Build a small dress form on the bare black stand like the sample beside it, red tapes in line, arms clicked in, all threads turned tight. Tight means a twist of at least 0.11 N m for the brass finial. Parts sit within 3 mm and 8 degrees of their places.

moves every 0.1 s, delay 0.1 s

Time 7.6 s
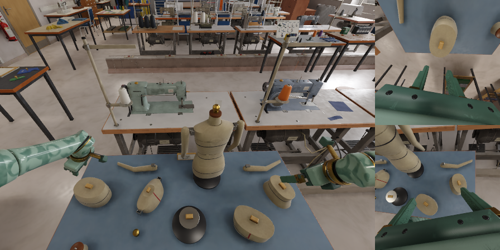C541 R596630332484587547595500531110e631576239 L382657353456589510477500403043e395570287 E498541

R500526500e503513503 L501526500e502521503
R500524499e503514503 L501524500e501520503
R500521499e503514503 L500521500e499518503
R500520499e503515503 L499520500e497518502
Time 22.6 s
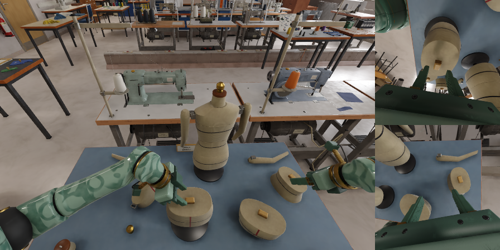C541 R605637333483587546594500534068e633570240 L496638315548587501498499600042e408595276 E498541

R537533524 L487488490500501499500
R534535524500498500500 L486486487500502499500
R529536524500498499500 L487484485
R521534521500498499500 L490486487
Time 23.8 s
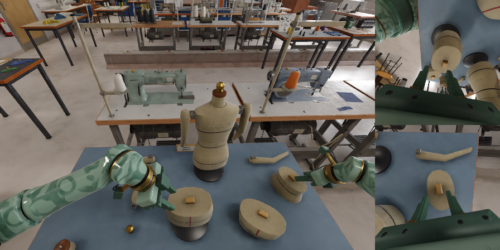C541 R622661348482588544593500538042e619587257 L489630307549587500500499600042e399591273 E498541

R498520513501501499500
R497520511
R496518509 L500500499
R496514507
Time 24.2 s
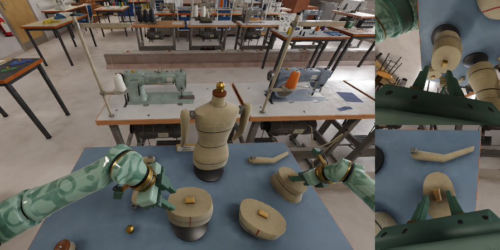C541 R621669353483588545593499537042e611591265 L489630307549587500501499600042e399591273 E498541

R498508504
hold
hold
R500499500500500500460
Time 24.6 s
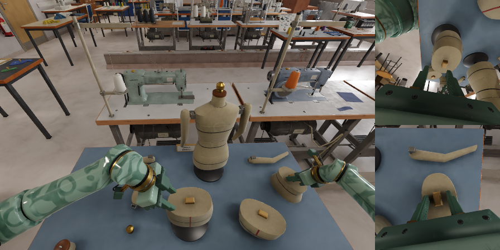C541 R621671354483588545593499537042e609592267 L489630307549587500501499600042e399591273 E498541

R500499500500500500460
R500500500500500500472
hold
R500498499
R500486499
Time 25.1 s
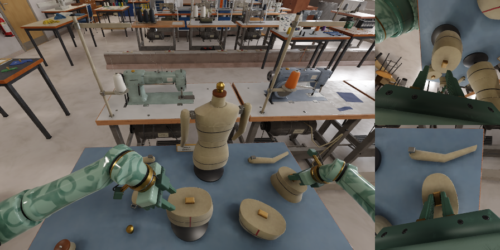C541 R621671354483588545593499537018e609592267 L489630307549587500501499600042e399591273 E498541

R499472500500501500500
R492460504499505500500e518488488
R484454507497509501500e515487492
R476455511497513501500
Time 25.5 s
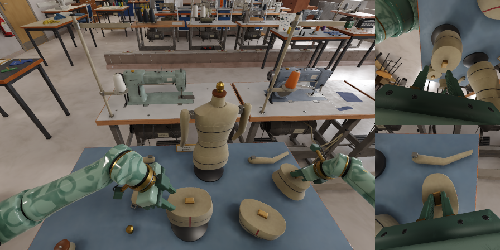C541 R618660355486589544595499532018e616587263 L489630307549587500501499600042e399591273 E498541

R471459512497516500500
R468464509497519500500
R468467504497519500500
R468470500498519500500
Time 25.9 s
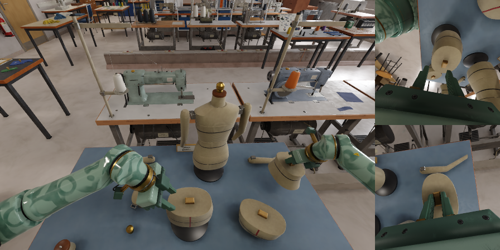C541 R607644359497591541600500508018e617584265 L489630307549587500501499600042e399591272 E498541

R468471496499519500500e501492510
R467474490500519500500e504486510
R468475485500520499500e504482512
R467476480500519499500e506473516
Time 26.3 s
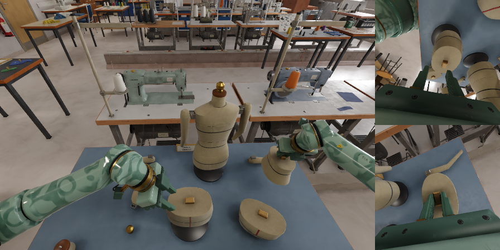C541 R593633356509591540598499480018e618579269 L489630307549587500501499600042e399591272 E498541

R467477475500519499500e508462520
R469479469501519499500e506455522
R470480465502519499500e501453524
R472482460503519499500e496455524
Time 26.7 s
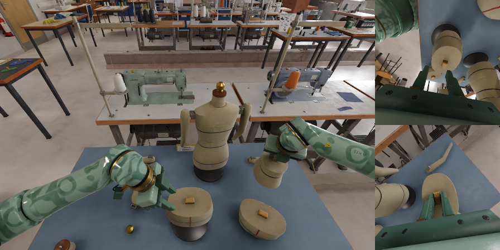C541 R580624345522590537588498453018e621562278 L489630307549587500501499600042e399591272 E498541

R474483459503518499500e490458525
R480486465503514499500e488467521
R487490474502510499500e489478515
R493494486e493490508
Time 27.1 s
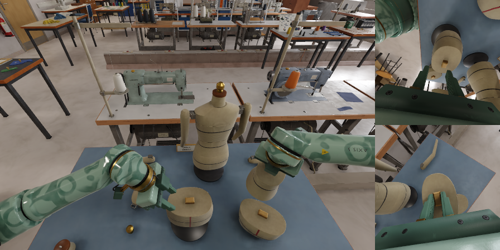C541 R570618330531588536576500434018e617548286 L489630307549587500501499600042e399591272 E498541

Re498495503
hold
hold
hold
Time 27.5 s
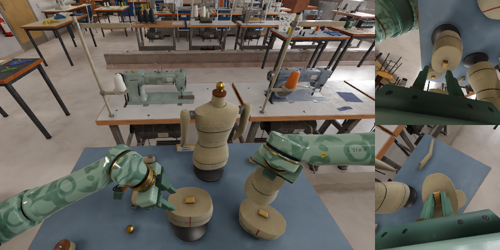C541 R569618328532588535574500433018e616547287 L489630307549587500501499600042e399591272 E498541

hold
hold
R499498499
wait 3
B500502499
B499507496
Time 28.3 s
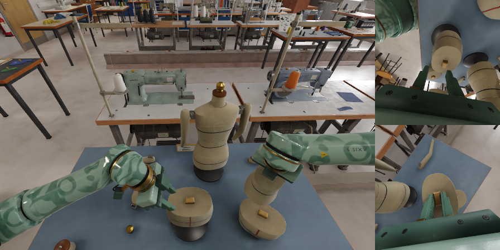C541 R569617328532588535574500433018e616547287 L489630307549587500501499600042e399591273 E498541

B497514491
B496521487
B496528483
B495535479
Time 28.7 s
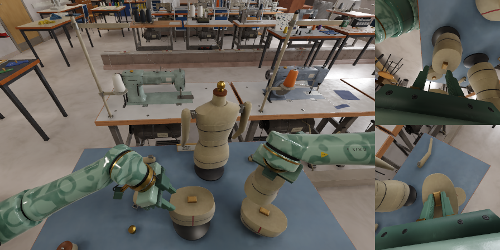C541 R569617328532588535574500433018e615547286 L489630307549587500501499600042e397591273 E498541

R499498500 B494541475
B493545472
B492549470
B492552468
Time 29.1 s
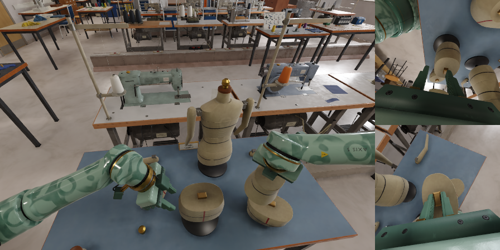C541 R569617328532588535574500433018e614547285 L489630307549587500501499600042e397591273 E498541

B492555467
B492554468
B492554468
B492552469
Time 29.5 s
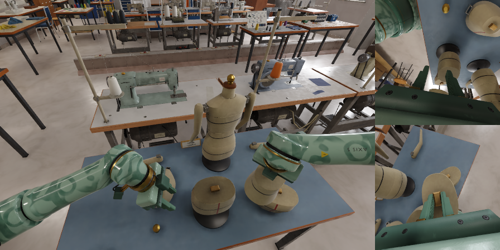C541 R569617328533588535574500433018e615547285 L489630307549587500501499600042e397591273 E498541

B492550470
B493545472
B494540475
B495534479
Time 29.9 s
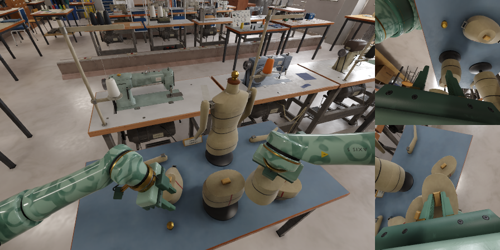C541 R569617328533588535574500433018e617547287 L489630307549587500501499600042e399591273 E498541

B496528483
B496522487
B497514492
hold
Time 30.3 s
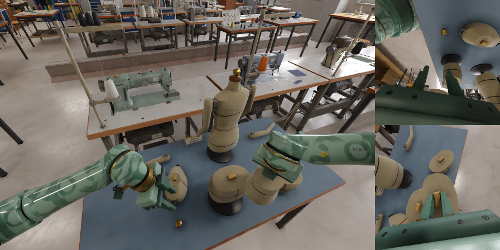C541 R569617328533588535574500433018e616547286 L489630307549587500501499600042e399591272 E498541

hold
hold
hold
hold
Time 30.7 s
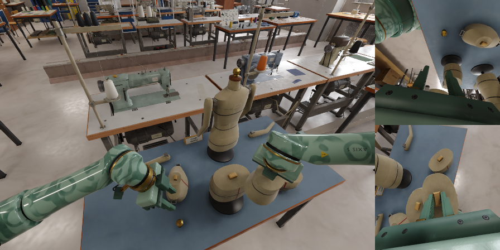C541 R569617328532588535574500433018e616547286 L489630307549587500501499600042e399591272 E498541

hold
hold
R498494501504502499500e495489506
R494490503508505499500e486477514
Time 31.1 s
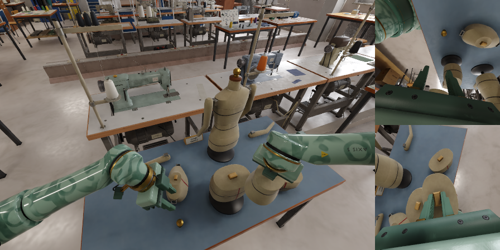C541 R569617328533588535574500432018e615546287 L489630307549587500501499600042e399591272 E498541

R487488507510510499500e478477521
R480489511509514499500e469485526
R473496515505517500500e459489530
R469504518499518502500e456495528
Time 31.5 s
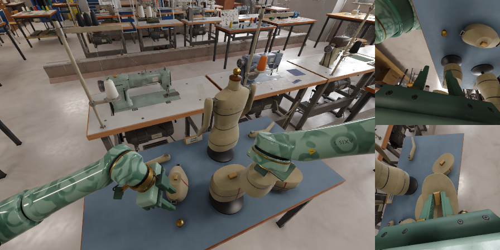C541 R563613332540582541562509422018e602538298 L489630307549587500501499600042e399591273 E498541

R468510518494517502500e455503524
R468513516492515502500e459508519
R475515512494511502500e468512513
R484514508496507502500e480513507
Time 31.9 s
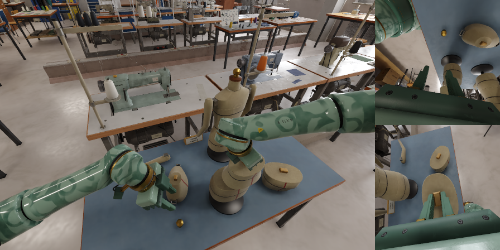C541 R550618340546586522540502409018e585542306 L489630307549587500501499600042e399591272 E498541

R493508503497504501500e490507503
R498501500
hold
hold
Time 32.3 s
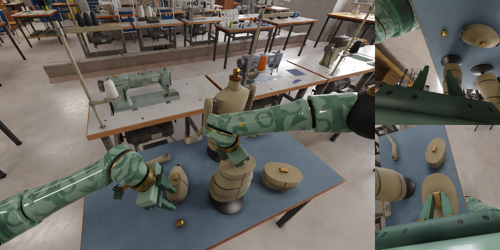C541 R546621341546587517536500407018e582543307 L489630307549587500501499600042e399591272 E498541

R500499502501500500500
R500500503
R500505502501500500500
R500510500
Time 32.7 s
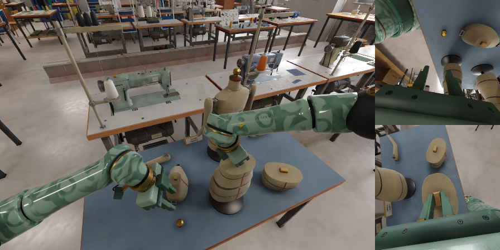C541 R547622342546587518536500407018e582544307 L489630307549587500501499600042e399591272 E498541

R500512499
R500511499
R500507499
hold
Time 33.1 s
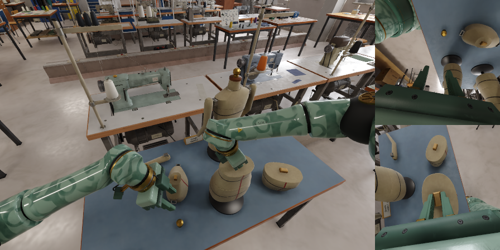C541 R547627342546587518536501407018e581547307 L489630307549587500501499600042e399591272 E498541

R500501499
hold
R500502499500500500524
hold
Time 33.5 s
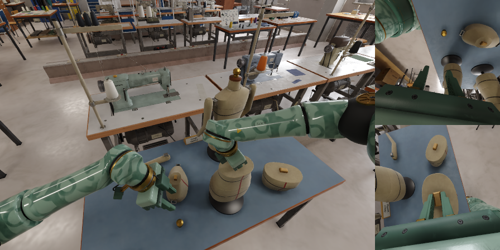C541 R546627342546587518536501407037e581547308 L489630307549587500501499600042e399591273 E498541

hold
hold
R500499500
R495490498
R490479496
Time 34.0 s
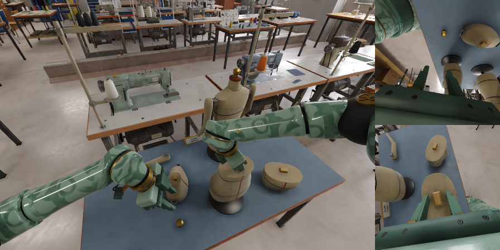C541 R546626342546587518536501407042e581546307 L489630307549587500501499600042e399591272 E498541

R494475498500497500500
R503478503499494501503
R521486512499490501500
R536494519499486501505
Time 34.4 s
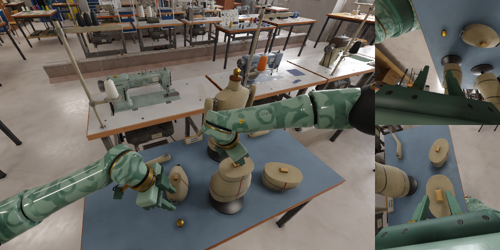C541 R548617344544587521544500410045e585540307 L489630307549587500501499600042e399591273 E498541

R545502521499483501500
R548507521499482501503
R549512519499481501500
R548516517500481501503
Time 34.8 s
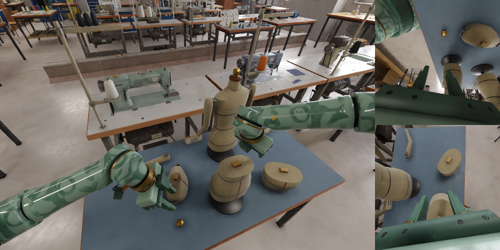C541 R567620353536589530565499424050e601541299 L489630307549587500501499600042e399591272 E498541

R548520513501480501500
R547523510501480501503
R544526506501481501500
R542529503502481501500e523512476
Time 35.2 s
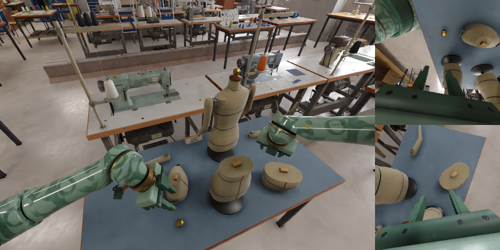C541 R587629357525589539584500446056e615546288 L489630307549587500501499600042e399591273 E498541

R540532500503481500500
R538535496503481500500
R535538493502482500500
R530538492503484500500
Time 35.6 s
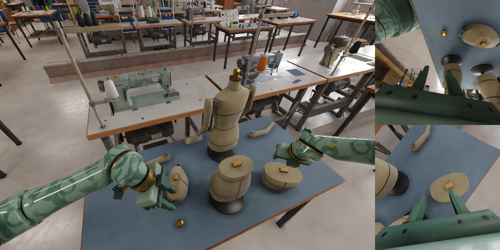C541 R603644356513588546596501471056e622552279 L489630307549587500501499600042e399591273 E498541

R522533494502488500500
R513525497502492500500
R505513499501496500500
R502504499
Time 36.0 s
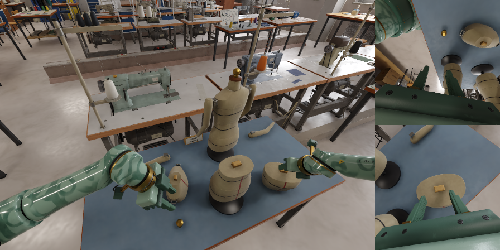C541 R610655355507586550599501484056e622558277 L489630307549587500501499600042e399591272 E498541

hold
hold
R502507505500501498500
R504515511
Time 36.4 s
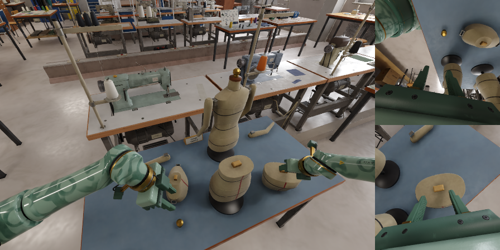C541 R611656356508586550599500484056e621559278 L489630307549587500501499600042e399591273 E498541

R503520513500501499500e483513516
R503519512e483513515
R502517510e484513512
R501514508e487512509
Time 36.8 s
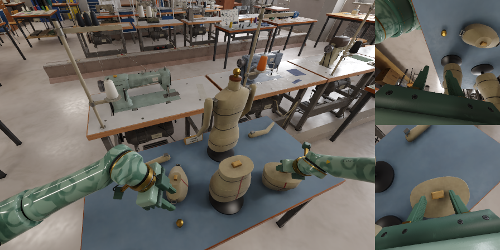C541 R612664361509586550599499483056e614564284 L489630307549587500500499600042e399591272 E498541

R501508505e492507505
Re497502501
R500501500
hold
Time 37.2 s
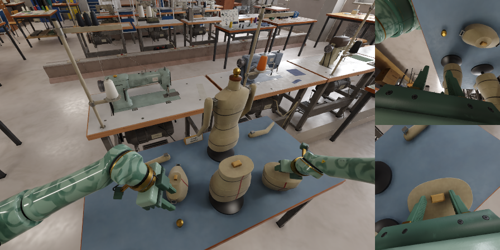C541 R612666362510586550599499483056e613566285 L489630307549587500501499600042e399591272 E498541

hold
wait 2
R501499501
R501499502500500500460
R500499501500500500460
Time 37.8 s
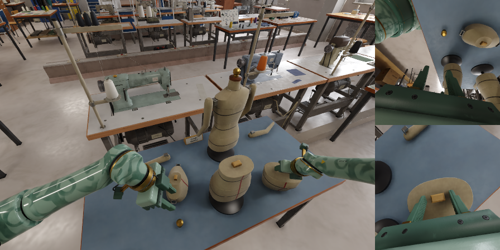C541 R612666362510586550599499483056e612566285 L489630307549587500501499600042e399591273 E498541

R500499500500500500460
R500499500500500500469
R500497500
R500489500
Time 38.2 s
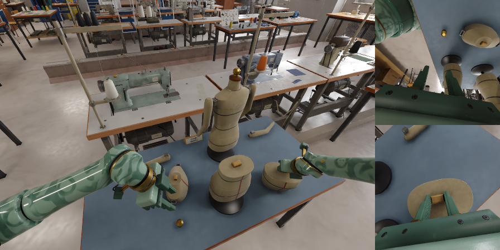C541 R612666362509586550599499483032e612566285 L489630307549587500501499600042e399591273 E498541

R500479500
R500469500
R500464499
R500469500
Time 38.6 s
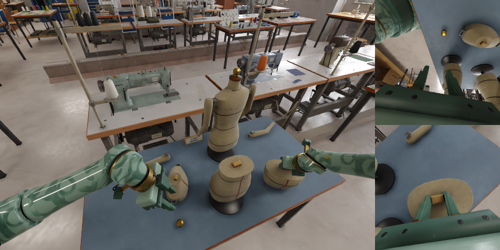C541 R613657362510586549599499483032e618558283 L489630307549587500501499600042e399591272 E498541

R499478500
R500488500
R500494500
hold
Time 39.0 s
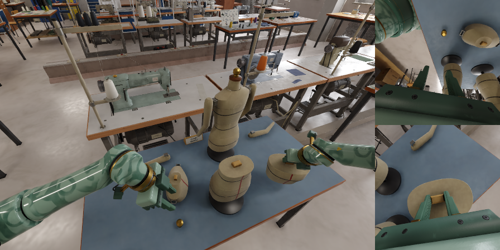C541 R613649362510586549598499483032e620555281 L489630307549587500501499600042e399591272 E498541

hold
R498485500
R495470500501500499500e507482496
R491455501e509475494
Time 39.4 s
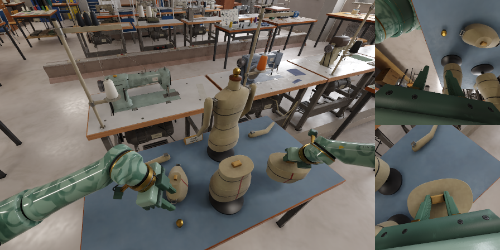C541 R612644362510586550598498483032e621551280 L489630307549587500501499600042e399591272 E498541

R486448500e509473492
R482445500501500500500
R479445500502499500500 L500500499
R476448499501498499500
